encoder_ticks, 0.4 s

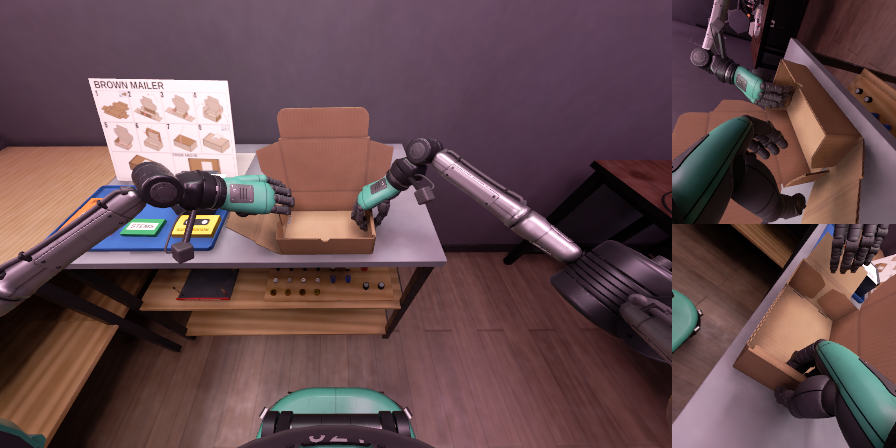R joints 62 33 -55 83 81 -80 -50, 526 -99 837, -1 -14 -99, 4 99 -14, 5, tips 16 48 122, 21 67 125, 4 69 124, -13 69 121, -27 85 110. L joints 35 58 -32 120 73 -52 -57, 506 152 912, 58 -1 -82, -5 100 -5, 60, tips 15 -9 124, 21 -84 125, 4 -84 125, -12 -85 122, -28 -87 109. Torso joints 235. Base. Head 0 41. Camera 142 0 1283, 66 0 -75, 0 -100 0
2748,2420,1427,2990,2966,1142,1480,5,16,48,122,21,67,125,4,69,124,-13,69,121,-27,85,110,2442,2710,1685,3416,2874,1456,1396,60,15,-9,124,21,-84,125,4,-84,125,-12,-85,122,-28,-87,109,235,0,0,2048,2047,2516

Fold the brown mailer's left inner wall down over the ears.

2743,2428,1428,3007,2972,1136,1472,0,17,68,112,20,53,121,5,61,121,-13,66,120,-27,86,110,2443,2773,1772,3347,3117,1359,1404,60,15,-9,124,21,-85,125,4,-84,125,-12,-84,121,-28,-87,109,235,0,0,2048,2047,2516
